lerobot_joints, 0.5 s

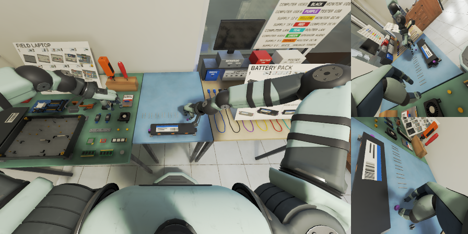R joints 116 29 42 115 20 15 -55, 477 -71 42, 0 0 -100, 75 67 0, 11, tips 12 23 104, 13 55 105, 5 37 62, -8 34 56. L joints 151 59 22 108 31 -38 -104, 449 277 165, 0 -1 -100, -34 94 -1, 13, tips 13 -21 105, 12 -57 106, 5 -37 63, -8 -34 55. Torso joints 689. Base. Head 0 58. Camera 123 1 607, 53 0 -85, 0 -100 0
{"right_j1.pos": 116.0, "right_j2.pos": 28.9, "right_j3.pos": 42.3, "right_j4.pos": 115.4, "right_j5.pos": 20.4, "right_j6.pos": 15.4, "right_j7.pos": -54.7, "right_grip.pos": 13, "right_thumb_x.pos": 12.4, "right_thumb_y.pos": 22.7, "right_thumb_z.pos": 104.4, "right_index_x.pos": 12.5, "right_index_y.pos": 55.3, "right_index_z.pos": 105.0, "right_middle_x.pos": 5.4, "right_middle_y.pos": 36.6, "right_middle_z.pos": 62.4, "right_ring_x.pos": -8.4, "right_ring_y.pos": 33.9, "right_ring_z.pos": 55.6, "left_j1.pos": 150.8, "left_j2.pos": 58.7, "left_j3.pos": 21.8, "left_j4.pos": 107.8, "left_j5.pos": 31.2, "left_j6.pos": -38.4, "left_j7.pos": -103.8, "left_grip.pos": 16, "left_thumb_x.pos": 12.6, "left_thumb_y.pos": -21.2, "left_thumb_z.pos": 104.8, "left_index_x.pos": 12.5, "left_index_y.pos": -57.2, "left_index_z.pos": 105.8, "left_middle_x.pos": 5.5, "left_middle_y.pos": -36.5, "left_middle_z.pos": 62.6, "left_ring_x.pos": -8.2, "left_ring_y.pos": -34.1, "left_ring_z.pos": 55.4, "t1.pos": 688.9, "forward.pos": 0.0, "left.pos": 0.0, "turn_left.pos": 0.0, "pan.pos": -0.1, "tilt.pos": 58.1}

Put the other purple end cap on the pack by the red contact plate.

{"right_j1.pos": 111.4, "right_j2.pos": 28.2, "right_j3.pos": 40.6, "right_j4.pos": 113.5, "right_j5.pos": 16.8, "right_j6.pos": 18.5, "right_j7.pos": -57.8, "right_grip.pos": 13, "right_thumb_x.pos": 12.8, "right_thumb_y.pos": 22.6, "right_thumb_z.pos": 104.9, "right_index_x.pos": 11.9, "right_index_y.pos": 55.7, "right_index_z.pos": 105.4, "right_middle_x.pos": 5.3, "right_middle_y.pos": 36.9, "right_middle_z.pos": 62.6, "right_ring_x.pos": -8.6, "right_ring_y.pos": 33.9, "right_ring_z.pos": 55.8, "left_j1.pos": 151.0, "left_j2.pos": 58.8, "left_j3.pos": 21.7, "left_j4.pos": 108.0, "left_j5.pos": 31.3, "left_j6.pos": -38.3, "left_j7.pos": -103.8, "left_grip.pos": 16, "left_thumb_x.pos": 12.6, "left_thumb_y.pos": -21.8, "left_thumb_z.pos": 104.8, "left_index_x.pos": 12.7, "left_index_y.pos": -57.1, "left_index_z.pos": 105.6, "left_middle_x.pos": 5.4, "left_middle_y.pos": -36.5, "left_middle_z.pos": 62.7, "left_ring_x.pos": -8.2, "left_ring_y.pos": -34.1, "left_ring_z.pos": 55.5, "t1.pos": 688.9, "forward.pos": 0.0, "left.pos": 0.0, "turn_left.pos": 0.0, "pan.pos": -0.1, "tilt.pos": 58.1}
